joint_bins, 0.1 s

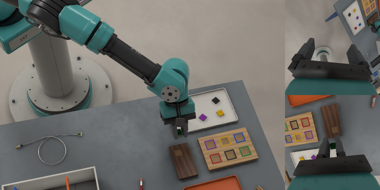R joints -12 65 55 127 -49 69, 834 -61 873, 45 -25 -86, -50 -87 -1, 19. L joints -6 16 114 -30 29 -139, 603 284 1077, 42 -11 -90, 21 -95 22, 94. Camera 1207 -590 2094, -38 37 -85, 69 73 1

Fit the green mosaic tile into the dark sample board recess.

129 129 127 128 129 127 0 128 128 128 128 128 128 255
